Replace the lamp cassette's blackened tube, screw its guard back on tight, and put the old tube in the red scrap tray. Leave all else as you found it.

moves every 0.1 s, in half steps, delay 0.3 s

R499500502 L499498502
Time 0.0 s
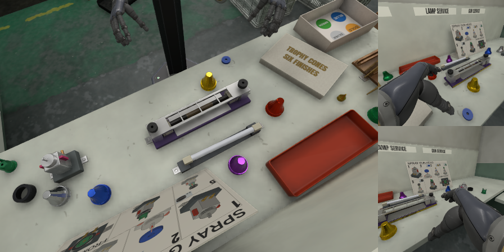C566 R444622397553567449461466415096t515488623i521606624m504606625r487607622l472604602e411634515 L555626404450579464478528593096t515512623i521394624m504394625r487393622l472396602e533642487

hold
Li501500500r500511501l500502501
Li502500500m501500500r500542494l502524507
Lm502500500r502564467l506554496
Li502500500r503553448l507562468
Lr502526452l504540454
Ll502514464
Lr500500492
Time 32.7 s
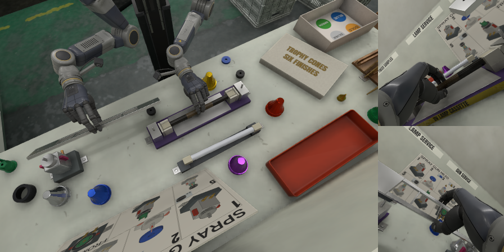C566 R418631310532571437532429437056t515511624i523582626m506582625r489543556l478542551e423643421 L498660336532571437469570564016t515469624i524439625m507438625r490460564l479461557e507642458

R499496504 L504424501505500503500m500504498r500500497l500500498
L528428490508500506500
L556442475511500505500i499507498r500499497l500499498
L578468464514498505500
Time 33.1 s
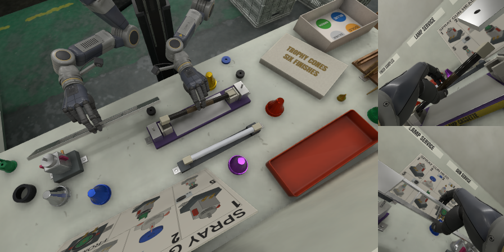C566 R418631310532571437532429437056t515511624i523582625m506581625r490543556l478542551e423643421 L499651336531572438467569564015t516470624i524439625m506440624r490460561l479460555e507642457

L605486456512496503500t496479494i499505499m500502499r500499498l500499498
L609506451511500505500i500503499m500503499r500499498l500499498
L605506456510498507500i500502500
L629506450512494503500i500502500m500502500r499499499l500499499
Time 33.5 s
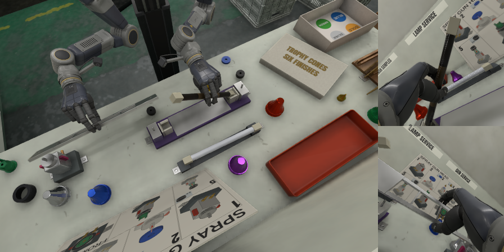C566 R417631310532571437531429437056t515510624i524581625m507581625r489543556l478542551e423643421 L511641331529578445464562570000t517459621i523445623m506444623r490459558l479460553e508644451

L512508489502500501500r499499499 B500500500
Lt493480496r499499499 B501500500
L489526485506502499500r500499499 B502501500
hold
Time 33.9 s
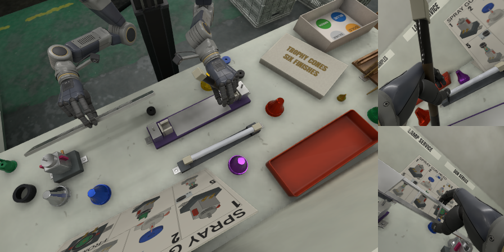C566 R414629314532570436531428438056t515510624i524581625m507581625r489543556l478542551e422642421 L521637330526580446462560571009t525470622i523447623m506447622r490458556l478458551e510644444

Lr500499500
hold
hold
hold
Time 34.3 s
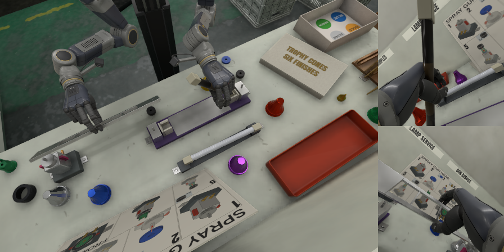C566 R419631310532571437532429437056t515510624i524581625m507581625r489543556l478542551e422643420 L517639329524580445462560571003t520466622i523448623m506447622r490457556l478458551e510644446

hold
hold
hold
hold
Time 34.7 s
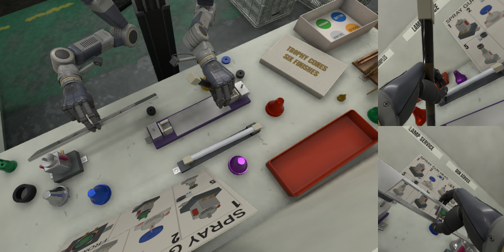C566 R417631311532570437531429437056t515510624i524581625m507581625r490543556l478542551e423643421 L517639329524580445462560571002t520464622i523448623m506447622r490457556l478458551e510644446

hold
hold
hold
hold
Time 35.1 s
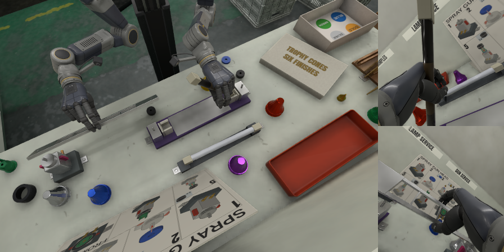C566 R417631311532571437531429437056t515510624i524581625m507581625r489543556l478542551e423643421 L517639329524580446462559571002t520464622i523448623m506447622r490457556l478458551e510644446

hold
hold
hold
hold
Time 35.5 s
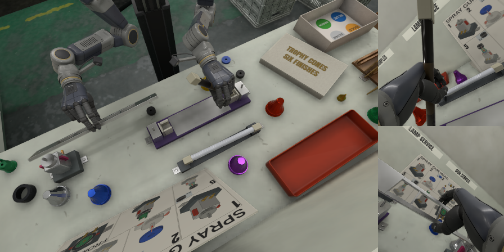C566 R417631311532571437531429437056t515510624i524581625m507581625r489543556l478542551e423643421 L517639329524580446462559571002t520464622i523448623m506447622r490457556l478458551e510644446

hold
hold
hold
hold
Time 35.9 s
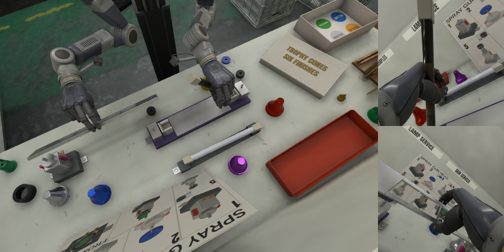C566 R417631311532571437531429437056t515510624i524581625m507581625r489543556l478542551e423643421 L517639329524580446462559571002t520464622i523448623m506447622r490457556l478458551e510644446

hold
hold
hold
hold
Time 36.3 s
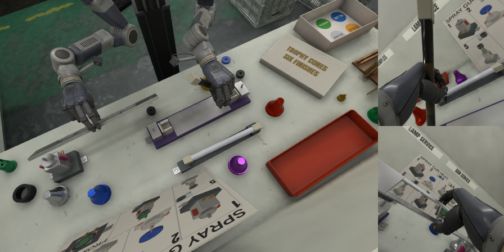C566 R417631311532571437531429437056t515510624i524581625m507581625r490543556l478542551e423643421 L517639329524580446462559571002t520464622i523448623m506447622r490457556l478458551e510644446

Rt502517498i500495500m499493499
hold
hold
hold
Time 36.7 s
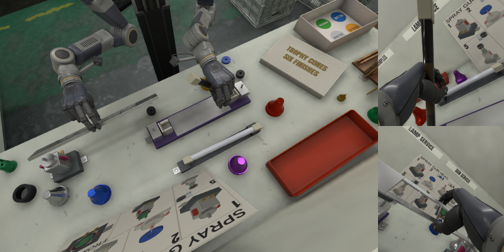C566 R417631311532571437531429437056t515510624i524581625m506581625r489543556l478542551e423643421 L517639329524580446462559571002t520464622i523448623m506447622r490457556l478458551e510644446

hold
hold
hold
Rt499517499
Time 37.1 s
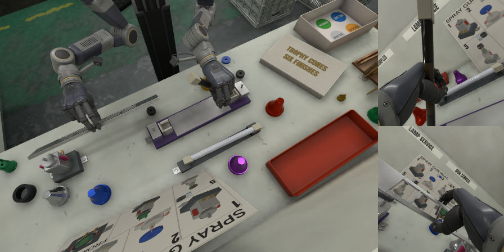C566 R417631311532571437531429437056t516511624i524582625m506581625r489543556l478542551e423643421 L517639329524580446462559571002t520464622i523448623m506447622r490457556l478458551e510644446

hold
hold
hold
hold
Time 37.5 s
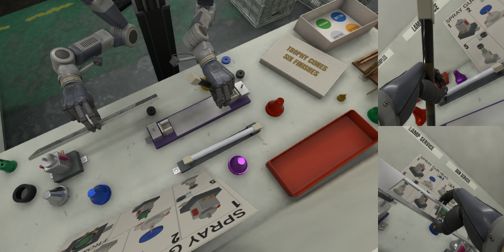C566 R417631311532571437531429437056t516511624i524582625m506581625r489543556l478542551e423643421 L517639329524580446462559571002t520464622i523448623m506447622r490457556l478458551e510644446

hold
hold
hold
hold
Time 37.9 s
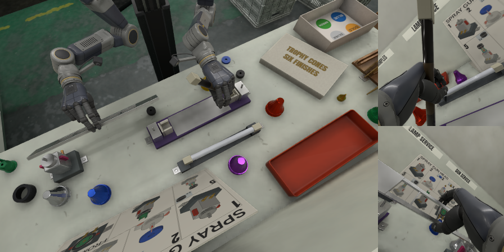C566 R417631311532571437531429437056t515510625i524582625m506581625r490543556l478542551e423643421 L517639329524580446462559571002t520464622i523448623m506447622r490457556l478458551e510644446

hold
hold
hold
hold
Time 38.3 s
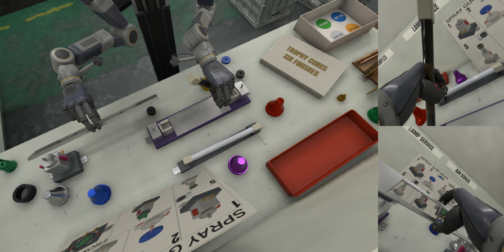C566 R417631311532571437531429437056t515510625i524582625m506581625r489543556l478542551e423643421 L517639329524580446462559571002t520464622i523448623m506447622r490457556l478458551e510644446

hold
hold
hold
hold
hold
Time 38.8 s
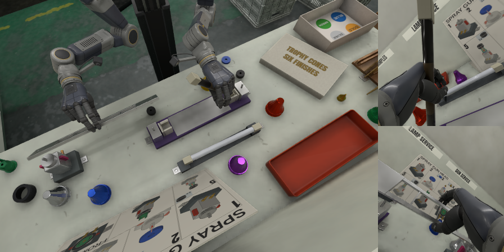C566 R417631311532571437531429437056t515510625i524582625m506581625r489543556l478542551e423643421 L517639329524580446462559571002t520464622i523448623m506447622r490457556l478458551e510644446

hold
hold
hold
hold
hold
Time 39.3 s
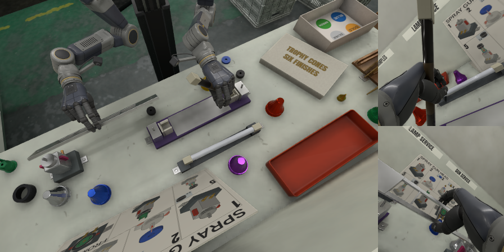C566 R417631311532571437531429437056t515510625i524582625m506581625r489543556l478542551e423643421 L517639329524580446462559571002t520464622i523448623m506447622r490457556l478458551e510644446

Rt502517498i499495500m500493499
hold
hold
hold
hold
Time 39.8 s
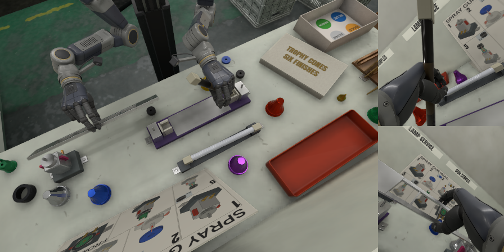C566 R417631311532571437531429437056t515510625i524582625m506581625r489543556l478542551e423643421 L517639329524580446462559571002t520464622i523448623m506447622r490457556l478458551e510644446

hold
Rt499516498
hold
hold
hold
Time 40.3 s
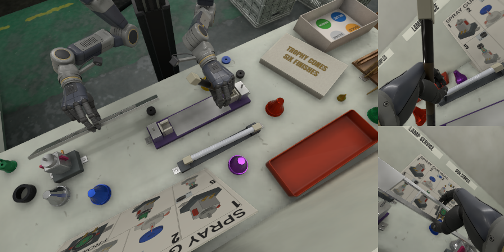C566 R417631311532571437531429437056t516511625i523582626m506581625r489543556l478542551e423643421 L517639329524580446462559571002t520464622i523448623m506447622r490457556l478458551e510644446

hold
hold
hold
hold
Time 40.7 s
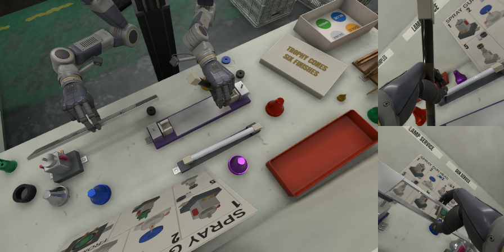C566 R417631311532571437531429437056t515510625i523582626m506581625r490543556l478542551e423643421 L517639329524580446462559571002t520464622i523448623m506447622r490457556l478458551e510644446

hold
hold
hold
hold
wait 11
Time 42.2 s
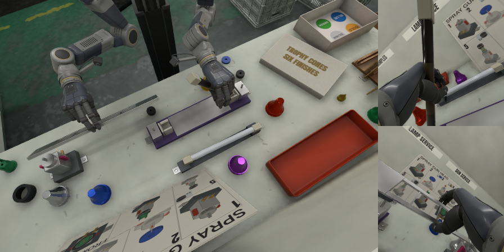C566 R417631311532571437531429437056t515510625i523582626m506581625r489543556l478542551e423643421 L517639329524580446462559571002t520464622i523448623m506447622r490457556l478458551e510644446

hold
hold
hold
hold
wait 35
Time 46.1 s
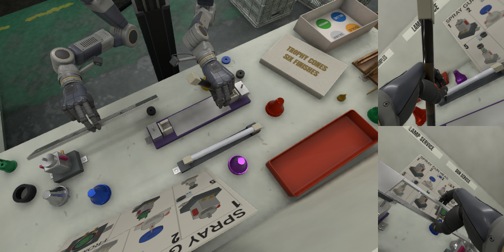C566 R417631311532571437531429437056t515510625i523582626m506581625r489543556l478542551e423643421 L517639329524580446462559571002t520464622i523448623m506447622r490457556l478458551e510644446

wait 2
L515510489506502499500t497489498i500499500m500499500
L512510489505502503500t496495500i500496501m500496501r500500503l501502502
L510510492504502508500t495502502i501491502m500492503r500502507l501502506
L505508496505502511500t495504502i501491502m500491503r500502506
L500508500504502515500t496503502l500501504
L494508505504502519500t497500501r500500502
L488506511504502522500t498498500r500500502l500500502
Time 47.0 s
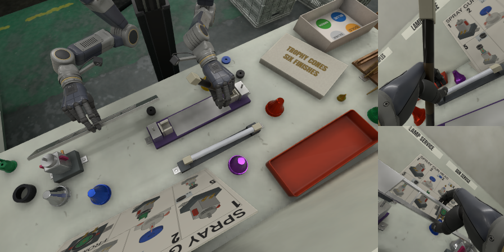C566 R417631311532571437531429437056t515510625i523582626m506581625r489543556l478542551e423643421 L516639329520581445460558572011t518468623i523442624m506441624r490458560l479460555e509644447

L483504515502504526500r500500502
L479502517501504527500t499498500r500500502
L476502520501504527500l500500501
L478502519500502524500r500501502
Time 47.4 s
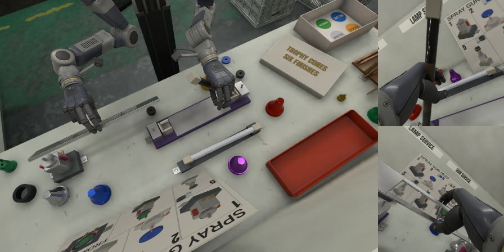C566 R418631310532571437532429437056t515510625i523582626m506581625r489543556l478542551e423643421 L514640329509584446454552573019t514471625i524438625m506437625r490459563l478461557e509644447

L479502517500502524500t500498499
L480502515500502524500t501498499
L481500514500502522500t501497499
L483502515499502519500r500503501
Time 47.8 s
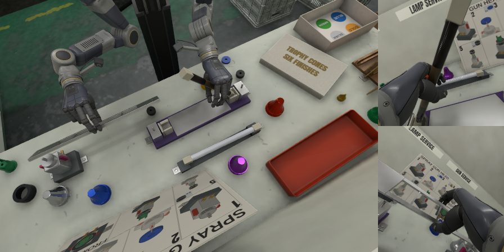C566 R418631310532571437532429437056t515510625i523582626m506581625r489543556l478542551e423642421 L509640333492584446447542574018t514470625i524438625m506437625r490458565l478461559e506643451

L484502516499500516500t501499500
L484502516499500512500
L485502514500498507500r501504498
hold
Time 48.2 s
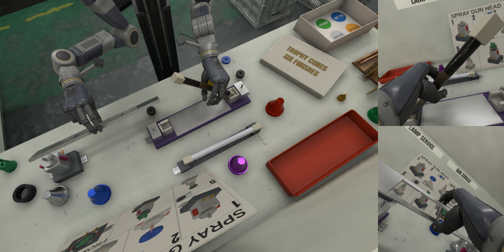C566 R418631310532571437532430436056t515510625i523582626m506581625r489543556l478542551e423642421 L506640334477581446443534575017t514469624i524438625m506437625r490457568l478461559e504643453

Lr501504496
L499502504500498500500r501503496
L502502501r500500497
Lt500501500r500498499
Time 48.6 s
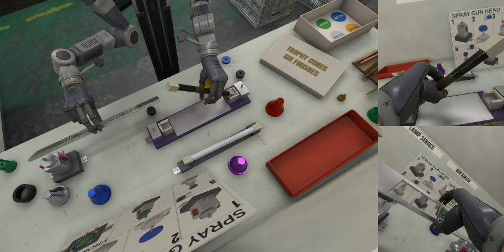C566 R418631310532571437532429437056t515510625i523582626m506581625r489543556l478542551e423642421 L503640336472580446441530575017t515469624i524438625m506437625r490461568l478461559e503642455

hold
hold
R499496504
hold
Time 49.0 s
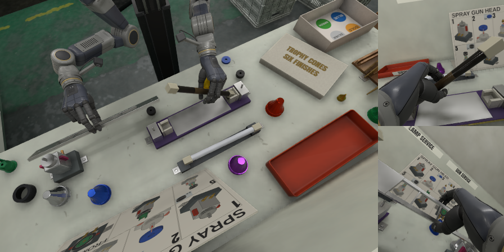C566 R418631310532571437532429437056t515510625i523582626m506581625r489543556l478542551e423643421 L503641336472580446441530575016t515468624i524438625m506437625r491461565l478461559e503642455

L499498502
hold
hold
hold
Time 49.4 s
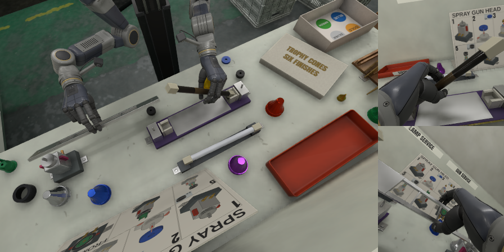C566 R418631310532571437532429437056t515510625i523582626m506581625r489543556l478542551e423643421 L503641336472580446441530575017t515469624i524438625m506437625r491460566l478461559e503642455

hold
L497500505502502501500
L495500507504504501500
L494500508507506500500
L490502510510508500500
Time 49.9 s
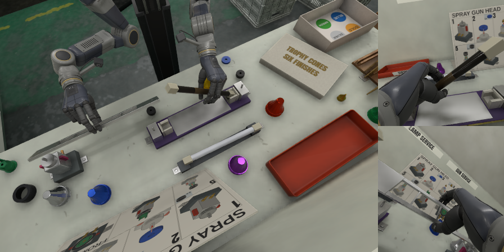C566 R418631310532571437532429437056t515510625i523582626m506581625r489543556l478542551e423643421 L503641336472580446441530575017t515469624i524438625m506437625r491460566l478461559e503642455

L489502512513508499500
L489502512513508499500
L489502509510508500500r499500501
L493502507507506500500
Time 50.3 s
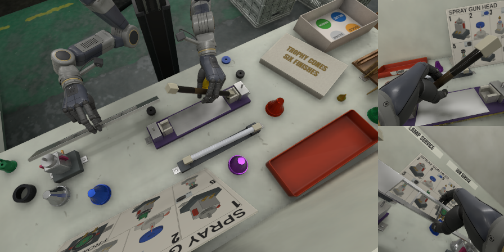C566 R418631310532571437532429437056t515510625i523582626m506581625r489543556l478542551e423643421 L502641338470582452444526579017t515469624i524438625m506437625r491460565l478461559e504643453

L499500502
L503500495
L505502493
L505502493
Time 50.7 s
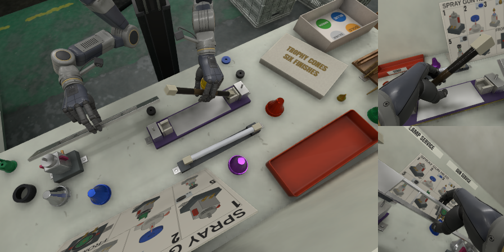C566 R418631310532571437532429437056t515510625i523582626m506581625r489543556l478542551e423643421 L500642340468586460449520584017t515469624i524438625m506437625r490460566l478461559e507643450

hold
Lr501500500
L501500503
Lt500495500i500504500m500505500
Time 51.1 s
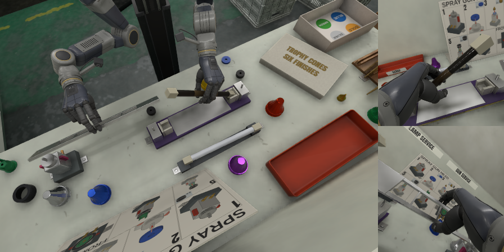C566 R418631310532571437532429437056t515510625i523582626m506581625r489543556l478542551e423643421 L500642338468586461449519584017t515469624i524438625m506437625r490460566l478461559e508644448

hold
Lm500505500
Lt500496500i500504500m500505500
Lt500496500i500504500m500505500
Lt500496500i500504500m500505500r499500500
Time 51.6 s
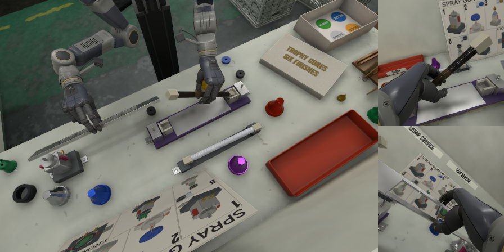C566 R418631310532571437532429437056t515510625i523582626m506581625r489543556l478542551e423643421 L500642338468586460449519584011t515466624i524440625m506440625r491460566l478461559e508644448

Lt500496500i500505500m500505500
Lt500496500i500505500
Lt500498500i500502500m500501500
Lt500495498i499502499m500502498r500500499l501500500
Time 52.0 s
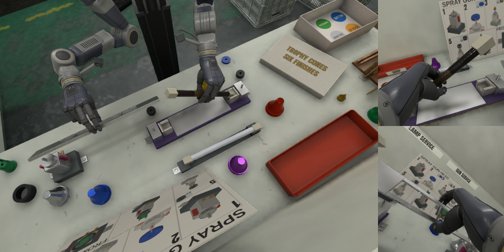C566 R418631310532571437532429437056t515510625i523582626m506581625r489543556l478542551e423643421 L500642338468586460449519584001t515461624i524445625m506447625r490460566l478461559e508644448

Lt501488495i498505497m500505497r500500497l501500498
Lt502484493i498507497m500507496
Lt501486494r500500497l501500497
Lm499506497r500500497
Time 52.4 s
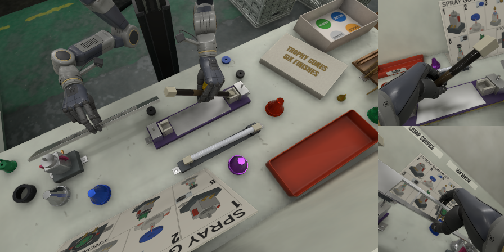C566 R418631310532571437532429437056t515510625i523582626m506581625r489543556l478542551e423643421 L500643338468586461449519584000t515459624i524447626m506449625r490460566l478460559e508644448

Li498507497l501500498
Lr500500497l500500498
Ll500500498
Lt500494498i500503499m500503499r500500499l500500499
L501498503502502501500t501500500i501500500m501500500r500500501l500500501
L499500502504502501500t500501500i500498500m500498500
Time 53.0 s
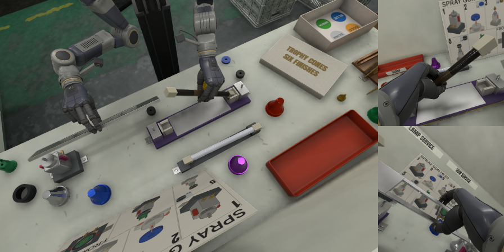C566 R418631310532571437532429437056t515510625i523582626m506581625r489543556l478542551e423643421 L500643338468586460449519584000t516456623i523448625m506451624r490460561l479460555e508644448

L498504499507502497500t500502500i500497500m500497500
Rt500517498m501493498 L496510499507502493500t500503500i500496500m500496500r500500501
L492516497510502490500t500507500i500493500m500491500r500500502l501500501
L491524496513502487500t499508501m500491501r500500503l500500502
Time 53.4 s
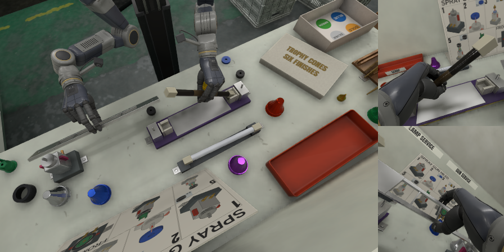C566 R418631310532571437532429437056t515510625i523582626m506581625r489543556l478542551e423643421 L500643337468587463449517584000t516458623i524447625m506449624r490461561l478460555e509644447

L490530493514500483500i500495501r500500503
L490532493515500479500t499504501r500500504l500500502
L491534496513500477500r500499504
L492534497510500478500t500502500m500499500r500499504l500500502
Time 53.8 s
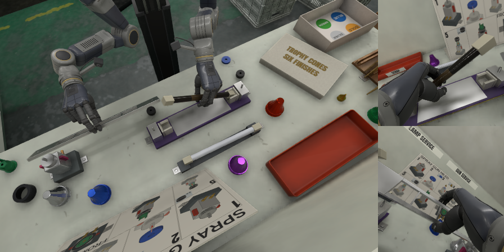C566 R418631310532571437532429437056t514511624i523581626m507581625r489543556l478542551e423643421 L499647337475592471452514586010t515465624i523440625m506440625r490461563l478460557e512645442

L494534498509498477500t500501500
L497532501506498477500r500499502
L499530502504500483500r500499501l501501501
L499522502502500487500r500499500
